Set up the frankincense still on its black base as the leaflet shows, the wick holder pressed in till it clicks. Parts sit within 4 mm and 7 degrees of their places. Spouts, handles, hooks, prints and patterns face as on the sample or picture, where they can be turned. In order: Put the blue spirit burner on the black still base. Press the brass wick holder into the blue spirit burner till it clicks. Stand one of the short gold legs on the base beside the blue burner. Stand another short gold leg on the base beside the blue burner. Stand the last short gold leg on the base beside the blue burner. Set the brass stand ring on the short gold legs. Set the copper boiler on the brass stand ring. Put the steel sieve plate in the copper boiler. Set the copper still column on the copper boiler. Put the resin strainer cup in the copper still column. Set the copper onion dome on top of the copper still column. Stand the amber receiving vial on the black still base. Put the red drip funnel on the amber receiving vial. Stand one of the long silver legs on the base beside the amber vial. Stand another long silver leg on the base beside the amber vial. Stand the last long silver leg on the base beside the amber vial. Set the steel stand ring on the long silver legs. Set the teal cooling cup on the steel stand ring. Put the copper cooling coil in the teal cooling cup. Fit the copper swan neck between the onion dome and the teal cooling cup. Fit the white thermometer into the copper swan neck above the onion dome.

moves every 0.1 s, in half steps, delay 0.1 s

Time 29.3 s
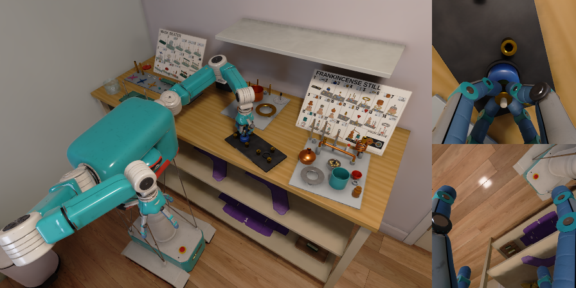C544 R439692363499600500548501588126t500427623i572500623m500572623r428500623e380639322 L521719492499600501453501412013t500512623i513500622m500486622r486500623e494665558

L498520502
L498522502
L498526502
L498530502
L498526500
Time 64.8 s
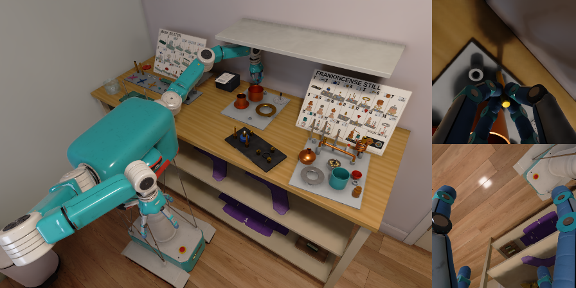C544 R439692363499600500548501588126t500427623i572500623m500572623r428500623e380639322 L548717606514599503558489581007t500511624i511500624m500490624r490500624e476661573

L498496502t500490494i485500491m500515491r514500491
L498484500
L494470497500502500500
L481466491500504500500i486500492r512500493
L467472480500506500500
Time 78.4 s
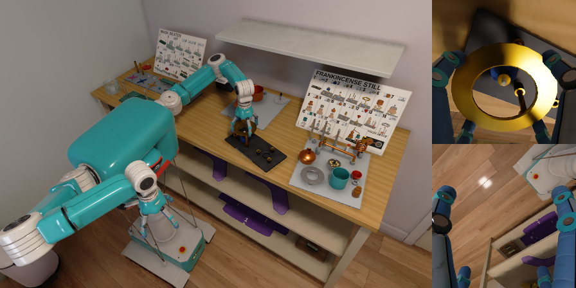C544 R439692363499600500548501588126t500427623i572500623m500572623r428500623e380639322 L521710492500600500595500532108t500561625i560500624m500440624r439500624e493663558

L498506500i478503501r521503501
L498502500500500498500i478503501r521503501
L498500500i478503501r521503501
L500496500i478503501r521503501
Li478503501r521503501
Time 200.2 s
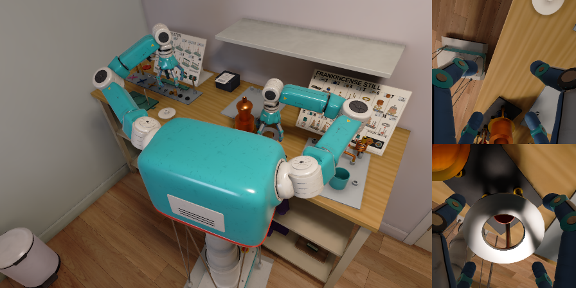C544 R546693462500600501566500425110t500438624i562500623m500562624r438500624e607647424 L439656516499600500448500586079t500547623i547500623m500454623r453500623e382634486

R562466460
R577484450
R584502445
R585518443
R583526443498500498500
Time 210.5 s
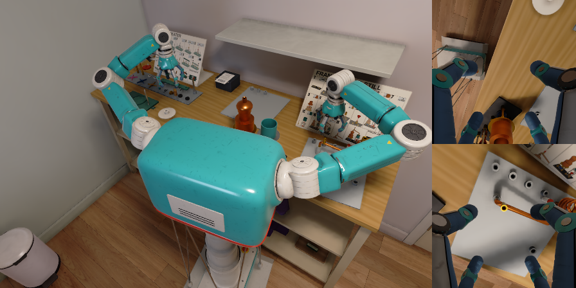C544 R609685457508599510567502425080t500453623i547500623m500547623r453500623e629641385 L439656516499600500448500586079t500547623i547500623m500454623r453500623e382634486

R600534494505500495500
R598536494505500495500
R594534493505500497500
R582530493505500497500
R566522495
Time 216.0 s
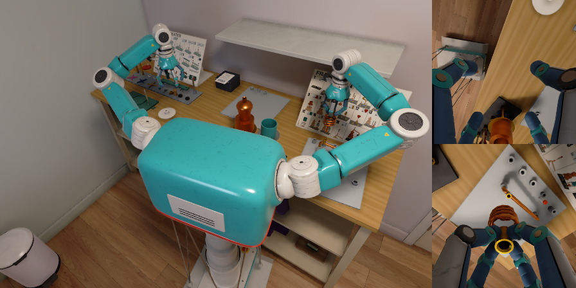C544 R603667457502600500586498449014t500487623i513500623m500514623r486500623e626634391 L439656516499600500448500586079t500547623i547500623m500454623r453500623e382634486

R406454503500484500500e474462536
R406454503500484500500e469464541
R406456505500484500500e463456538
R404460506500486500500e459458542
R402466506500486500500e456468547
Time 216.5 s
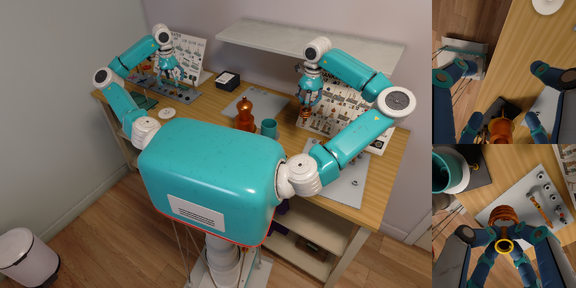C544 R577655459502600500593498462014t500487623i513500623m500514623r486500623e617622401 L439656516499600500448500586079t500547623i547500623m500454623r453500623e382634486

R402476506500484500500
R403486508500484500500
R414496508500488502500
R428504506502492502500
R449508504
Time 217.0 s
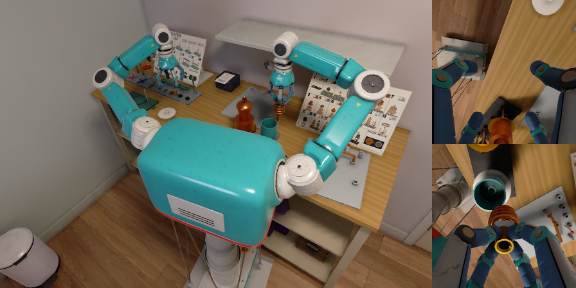C544 R552651462502600500597498475014t500487623i513500623m500514623r486500623e604616415 L439656516499600500448500586079t500547623i547500623m500454623r453500623e382634486

R467508501
R482504499500500500500
hold
hold
R500498498
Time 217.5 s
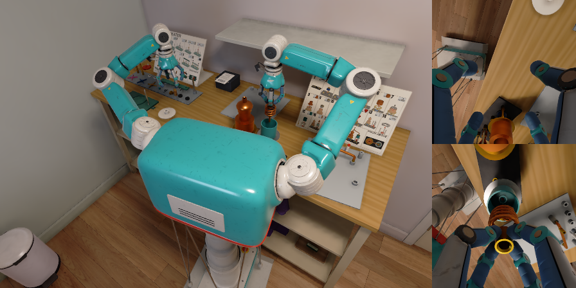C544 R545653462502600501597498476014t500487623i513500623m500514623r486500623e600616419 L439656516499600500448500586079t500547623i547500623m500454623r453500623e382634486

R498502498498492500500
R498508500498486500500
R498518500498490500500
R498526498
R500534498
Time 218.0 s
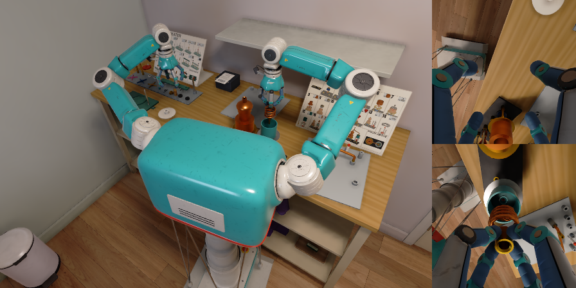C544 R545657462502600499598498482014t500487623i513500623m500514623r486500623e600617420 L439656516499600500448500586079t500547623i547500623m500454623r453500623e382634486

R500538498
R498534498
R498524498
R498516498
R500510498
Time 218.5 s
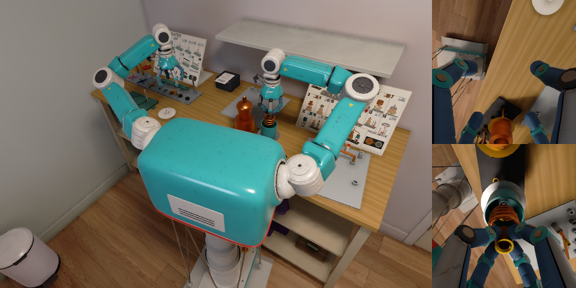C544 R545666462502600499598498482014t500487623i513500623m500514623r486500623e602622421 L439656516499600500448500586079t500547623i547500623m500454623r453500623e382634486

hold
hold
hold
R498498498
R498502498502500500500
R498506500
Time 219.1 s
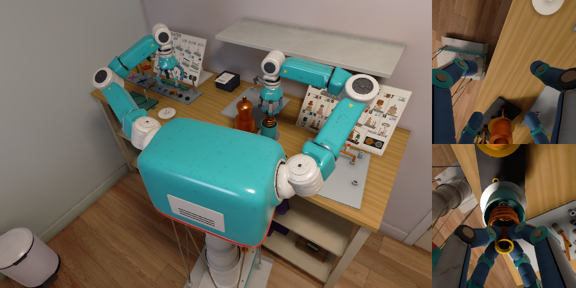C544 R545667462502600499598498482014t500487623i513500623m500514623r486500623e602623422 L439656516499600500448500586079t500547623i547500623m500454623r453500623e382634486

R498506500
R498508498
R499508496
R500508498e502500498
R500508498e502500498
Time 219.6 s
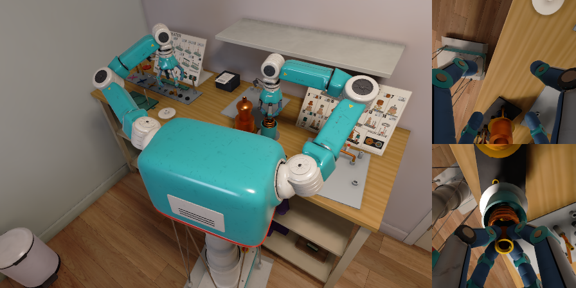C544 R545670462502600500598498482014t500487623i513500623m500514623r486500623e603624422 L439656516499600500448500586079t500547623i547500623m500454623r453500623e382634486

R498508498e502502500
R500510498
R500508498
R498508498
R498508498
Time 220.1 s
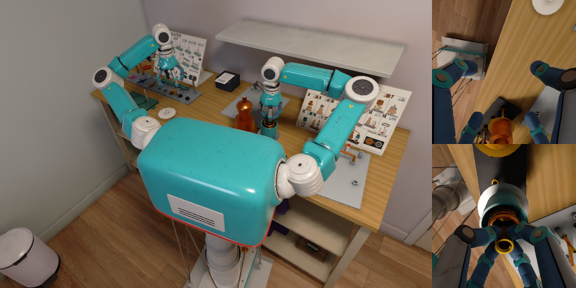C544 R545673462502600500598498482014t500487623i513500623m500514623r486500623e603625422 L439656516499600500448500586079t500547623i547500623m500454623r453500623e382634486

R498508498
R500508500
R500508500
R498508498
R498508498
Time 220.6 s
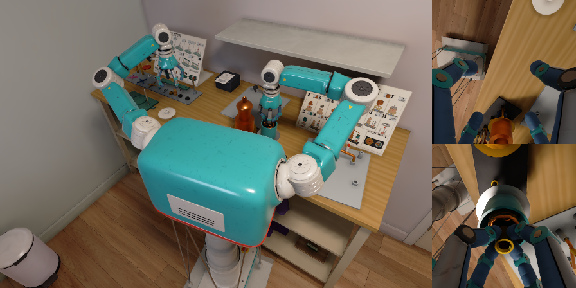C544 R545676463502600500598498482014t500487623i513500623m500514623r486500623e603626422 L439656516499600500448500586079t500547623i547500623m500454623r453500623e382634486

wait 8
R500496498t500507496i490500495m500488494r510500495
Rt500501500i499500500m500499500r501500500
Rt500499500i501500500m500501500r499500500
Rt500498500i502500500m500503500r498500500
Rt500496499i503500499m500503499r497500499
R498496500t500493500i507500500m500507500r493500500
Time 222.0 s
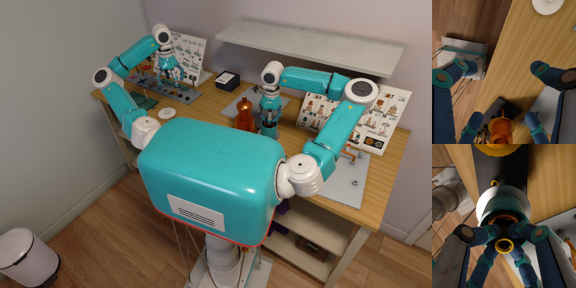C544 R545677462502600500598498482018t500485623i515500623m500516624r484500623e604627422 L439656516499600500448500586079t500547623i547500623m500454623r453500623e382634486

R498484498t500493500i507500500m500507500r493500500
R500470498m500505500
R508456499502508500500
R520450499502518500500
R543458497500528500500
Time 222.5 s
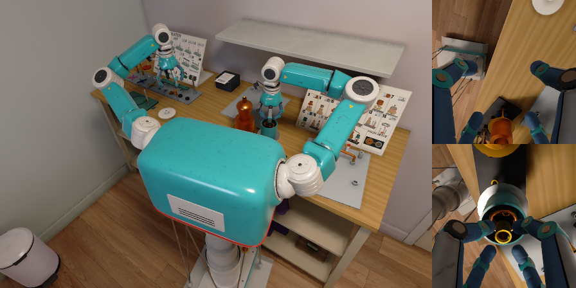C544 R546671463502600501598498480032t500477623i522500623m500522623r477500623e603624421 L439656516499600500448500586079t500547623i547500623m500454623r453500623e382634486

R561472496500532500500
R573492498500534500500
R577512499500534500500
R577526499500534500500
R573534498500534500500
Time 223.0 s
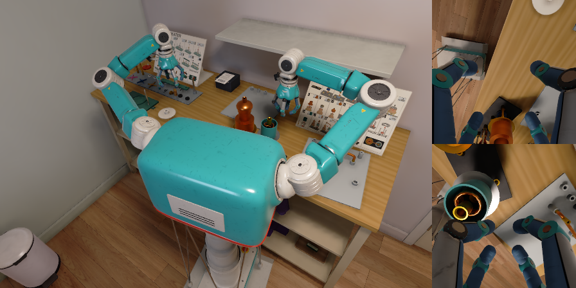C544 R563667462502600500588499452032t500477623i523500623m500523623r477500623e612623411 L439656516499600500448500586079t500547623i547500623m500454623r453500623e382634486

R569540497498536500500
R565544497498536500500
R563548496500534500500
R563550496500534500500e521518469
R563550498500534500500
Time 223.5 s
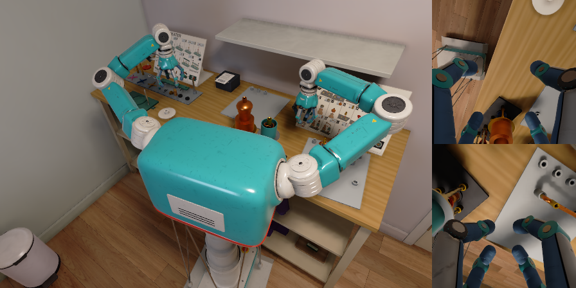C544 R582679461501600499567498426032t500477623i523500623m500523623r477500623e620630402 L439656516499600500448500586079t500547623i547500623m500454623r453500623e382634486

R561550498500536500500
R560552496500536500500
R560552496500534500500
R557548497500530500500
R551544496500526500500
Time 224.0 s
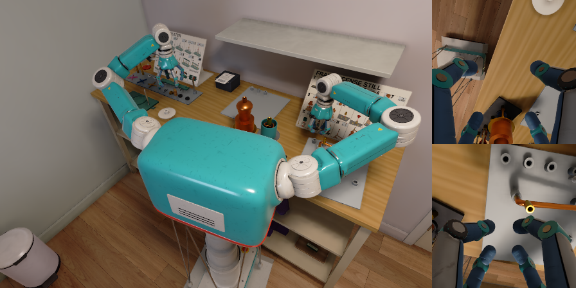C544 R599694461501600498539498408032t500477623i523500623m500523623r477500623e625636395 L439656516499600500448500586079t500547623i547500623m500454623r453500623e382634486

R539534496
R525520498502504498500
R510508500
R502500498500500500500
hold
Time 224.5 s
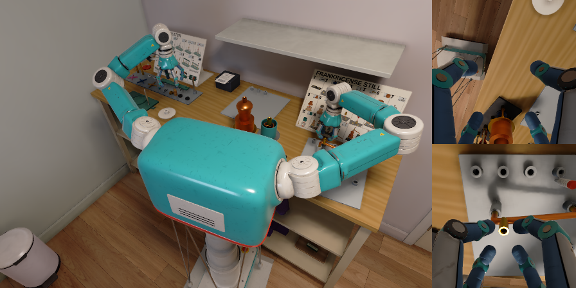C544 R608702460501600498528498404032t500477623i523500623m500523623r477500623e626640392 L439656516499600500448500586079t500547623i547500623m500454623r453500623e382634486

hold
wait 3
R496496499
hold
hold
hold
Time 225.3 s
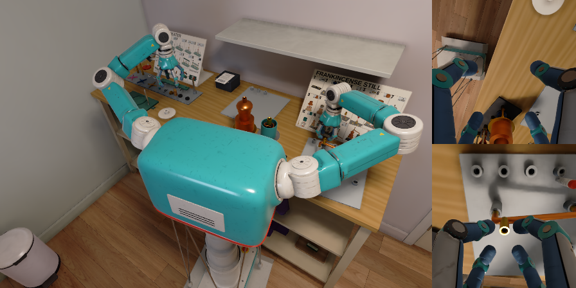C544 R608702460500600498528498404032t500477623i523500623m500523623r477500623e626640392 L439656516499600500448500586079t500547623i547500623m500454623r453500623e382634486

R500506498
R500514498502500498500
R500522498
R500522498
R500518498
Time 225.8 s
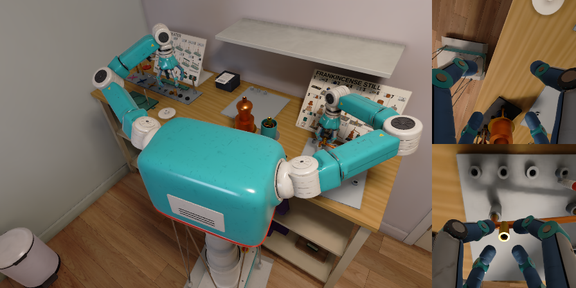C544 R608706460501600499528499404032t500477623i523500623m500523623r477500623e627641392 L439656516499600500448500586079t500547623i547500623m500454623r453500623e382634486

R500510498
R498504498
hold
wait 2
Rt500504500i495500500m500495500r504500500
hold
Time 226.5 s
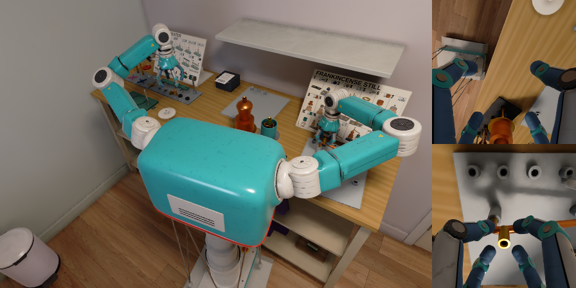C544 R608709460501600499528499404032t500477623i523500623m500523623r477500623e627642392 L439656516499600500448500586079t500547623i547500623m500454623r453500623e382634486

Rt500504500i495500500r504500500
Rt500504500i495500500m500495500r505500500
Rt500504500i495500500m500495500r505500500
R500498500t500504500i495500500m500495500r505500500
Rt500504500i494500500m500495500r505500500
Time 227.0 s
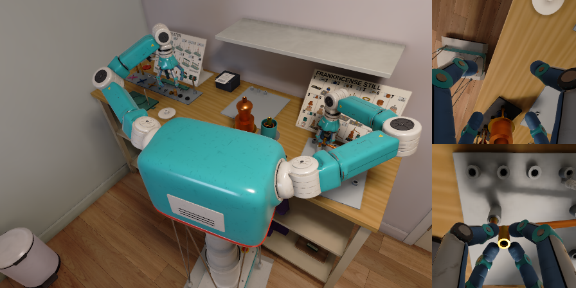C544 R608709460501600499528499404019t500484623i516500623m500516623r483500623e627642392 L439656516499600500448500586079t500547623i547500623m500454623r453500623e382634486

Rt500504500i494500500m500495500r505500500
Rt500504500i494500500m500495500r505500500
Rt500504501m500494500r505500500
Rt500501500i497500499m500498499r501500500
Rt500505497i489500494m500490494r510500495
Rt500511493i480500488m500481488r518500489
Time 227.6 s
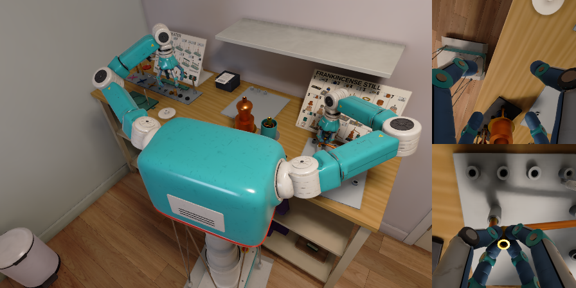C544 R608709460501600499528499404010t500488624i511500625m500511624r488500624e627642393 L439656516499600500448500586079t500547623i547500623m500454623r453500623e382634486

Rt500515490i475500483m500476484r523500484
R498492498498502498500i476500484m500478485r522500485
R498482498497502493500t500509495i483500490m500484491r515500491
R498468500496500489500
R498452500494498487500i483500489
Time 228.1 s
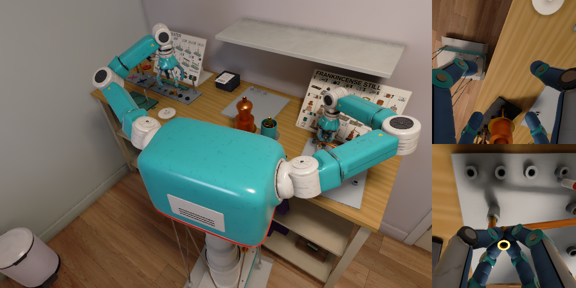C544 R608707460504600497527496404008t500489622i510500624m500510623r489500623e626642393 L439656516499600500448500586079t500547623i547500623m500454623r453500623e382634486

R494438501494500489500
R489426502497506495500t500510494i482500488m500483489r516500490
R475422506498508500500t500511493i480500487m500481487r519500488e486460512
R453422512500510500500t500513492i478500485m500479486r520500487
R436424520500512500500i477500484m500478485r521500486
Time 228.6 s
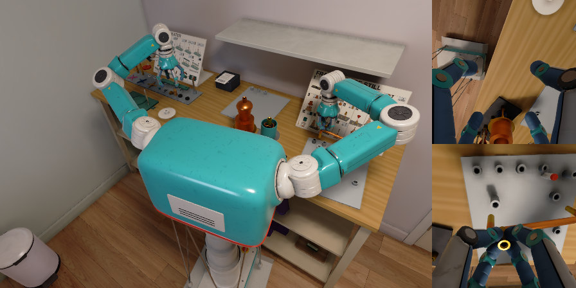C544 R604689461510599494523491403007t500489622i510500623m500510623r489500623e624634396 L439656516499600500448500586079t500547623i547500623m500454623r453500623e382634486

R427430522500512500500
R421436525500510500500
R416440527500512500500
R414446526500512500500
R414448526500512500500
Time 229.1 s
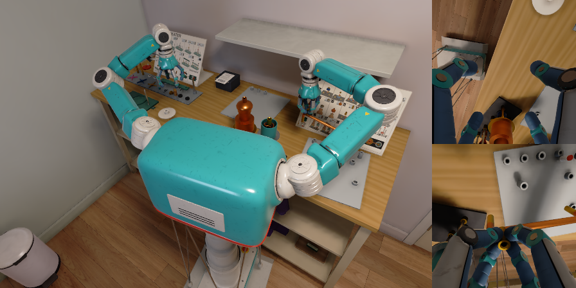C544 R583671469509599493512492401007t500489622i510500623m500510623r489500622e614625409 L439656516499600500448500586079t500547623i547500623m500454623r453500623e382634486

R414448526500512500500
R414448528500512500500
R412448528500510500500
R413448526500510500500e426466540
R413452526502512500500e418454531
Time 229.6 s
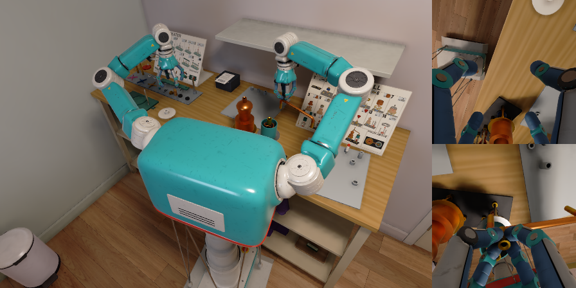C544 R560658477508599492502492400007t500489622i510500623m500510623r489500622e598618422 L439656516499600500448500586079t500547623i547500623m500454623r453500623e382634486

R412454528502512500500e412460528
R410460528500512500500
R408468527500512500500t500509495i483500490m500485491r514500492
R414478526502510500500
R427488522502506500500t500510494i481500488m500482489r517500490
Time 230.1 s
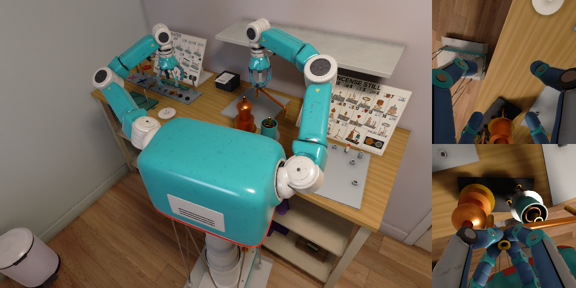C544 R535648485507599491490492401007t500489622i510500623m500510623r489500622e574610431 L439656516499600500448500586079t500547623i547500623m500454623r453500623e382634486

R447496515t500512493i479500486m500480487r519500488
R466500509t500513492i477500484m500478485r521500486
R481500503t500509496i483500490m500484491r515500492
R492498501t500509495
hold
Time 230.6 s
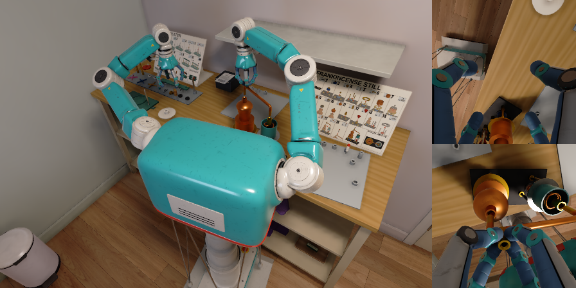C544 R524647489507599492489493401008t500489622i510500623m500510623r489500622e560611435 L439656516499600500448500586079t500547623i547500623m500454623r453500623e382634486

hold
hold
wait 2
R501498496
hold
hold
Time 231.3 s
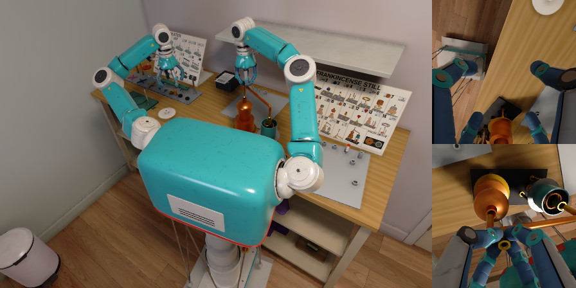C544 R524647489507599492489493401008t500489622i510500623m500510623r489500623e560611435 L439656516499600500448500586079t500547623i547500623m500454623r453500623e382634486

hold
R498500500496500497500
R498504502492500497500
R496506501
R496506499496500499500
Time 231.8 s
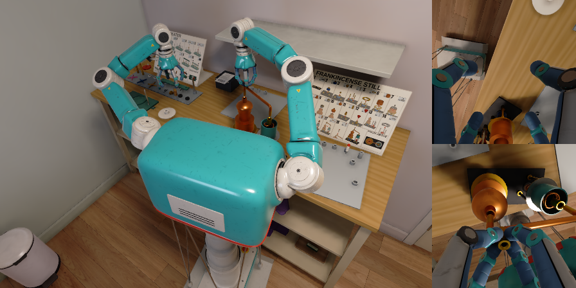C544 R524648489508599489488490401008t500489622i510500623m500510623r489500623e558612436 L439656516499600500448500586079t500547623i547500623m500454623r453500623e382634486

hold
hold
hold
R500498498500500498500
R499504496500498498500
R499508496
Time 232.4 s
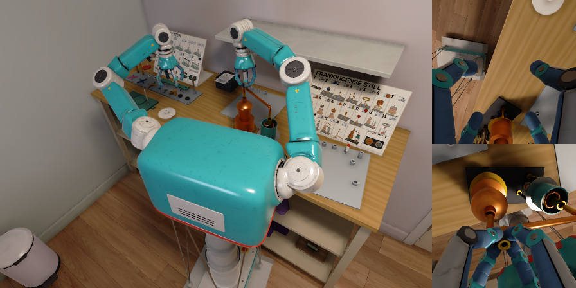C544 R524649489509599487488488401008t500489622i510500623m500510623r489500623e557613436 L439656516499600500448500586079t500547623i547500623m500454623r453500623e382634486

R498508498
R500508498
R501508496502500500500
R503506494506500503500
R503508492507500505500
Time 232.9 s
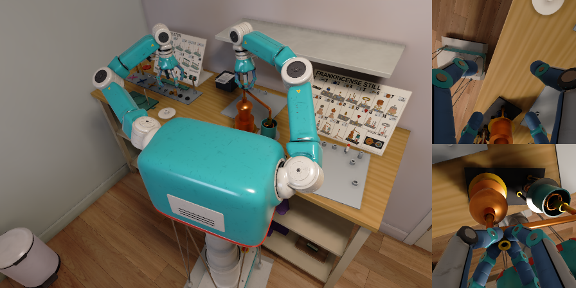C544 R524652489509599488489489401008t500489622i510500623m500510623r489500623e559613436 L439656516499600500448500586079t500547623i547500623m500454623r453500623e382634486

R503510494505500505500t500510494i481500488m500481488r517500490
R498512498t500511493i478500486m500479486r519500488
R496512499t500513492i477500484m500477484r521500486
R498514500500500500500t500513493m500478485r521500487
R500514500
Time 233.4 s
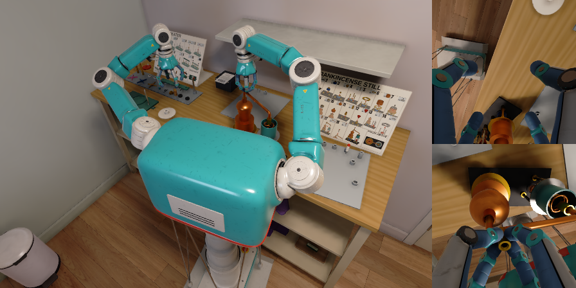C544 R524655488506599492490493401007t500490622i510500623m500510623r489500622e564613436 L439656516499600500448500586079t500547623i547500623m500454623r453500623e382634486

R500514500
R498514498500500500500
R498514498
R500508498500500500500
R500504498
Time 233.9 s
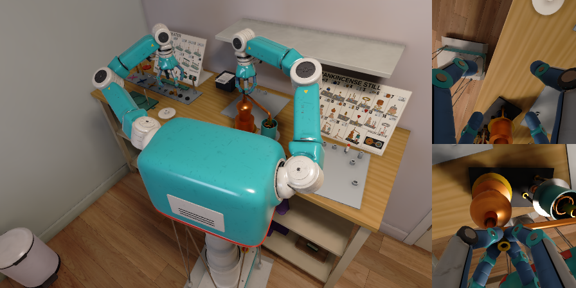C544 R524657488506600493489493401007t500489622i509500623m500510622r489500622e565614436 L439656516499600500448500586079t500547623i547500623m500454623r453500623e382634486

R500498498
R500496498
hold
hold
Rt500507496i488500493m500489494r511500494
R500496498t500500499i499500500m500499500r501500500
